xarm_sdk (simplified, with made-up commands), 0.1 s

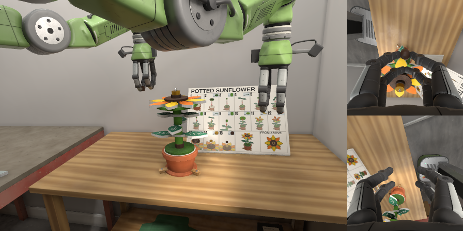R 456 -337 279, 0 0 -100, -100 1 0, 49, tips 18 -33 147, 18 32 147, -18 32 146, -18 -32 147. L 512 83 315, 1 1 -100, 96 26 1, 15, tips 18 15 145, 18 -15 145, -18 -5 141, -18 5 141. Base. Camera -102 -366 402, 84 47 -26, 47 -88 -7
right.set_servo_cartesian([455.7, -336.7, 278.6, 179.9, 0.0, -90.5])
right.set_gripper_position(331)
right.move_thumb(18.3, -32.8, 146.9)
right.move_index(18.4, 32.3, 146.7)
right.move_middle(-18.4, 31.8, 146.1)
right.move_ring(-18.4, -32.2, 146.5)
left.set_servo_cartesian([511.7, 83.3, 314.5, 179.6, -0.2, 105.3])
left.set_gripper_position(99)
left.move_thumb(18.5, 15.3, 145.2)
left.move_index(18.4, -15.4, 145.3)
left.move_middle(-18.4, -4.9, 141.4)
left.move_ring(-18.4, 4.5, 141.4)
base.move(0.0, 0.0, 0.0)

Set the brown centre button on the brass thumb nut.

right.move_thumb(18.2, -32.9, 146.9)
right.move_index(18.4, 32.8, 146.7)
right.move_middle(-18.4, 32.0, 146.1)
right.move_ring(-18.4, -32.5, 146.6)
left.set_servo_cartesian([521.0, 27.6, 336.6, 179.9, 0.0, 105.3])
left.set_gripper_position(3)
left.move_thumb(18.5, -14.3, 127.6)
left.move_index(18.4, 27.8, 117.2)
left.move_middle(-18.4, 24.9, 120.6)
left.move_ring(-18.4, -24.8, 120.4)
